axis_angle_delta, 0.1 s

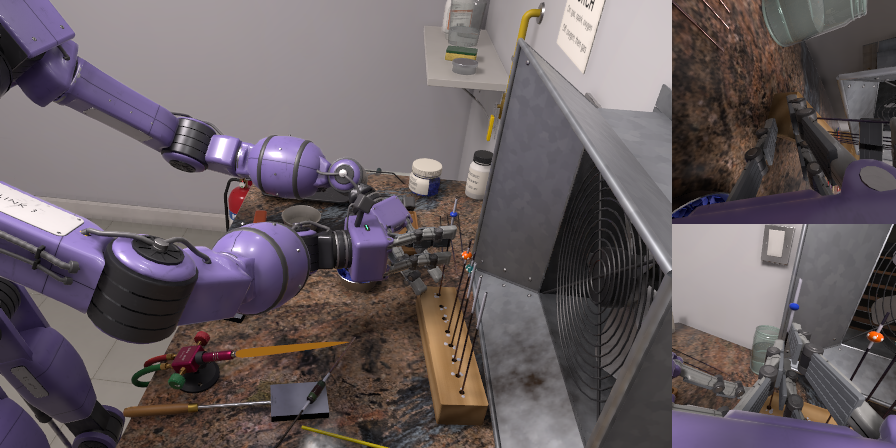R 757 77 162, 98 20 -2, 20 -98 0, 2. L 741 117 46, 59 -59 -55, 39 -39 83, 22. Camera 567 -696 690, 1 84 -54, 100 2 4

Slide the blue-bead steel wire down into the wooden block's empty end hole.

right position: 0.0 0.1 -0.9; rotation: -0.95 -0.16 0.25 0.1; gripper: 0.0
left position: 0.0 0.0 -0.3; rotation: 0.91 0.42 -0.06 0.4; gripper: 2.1
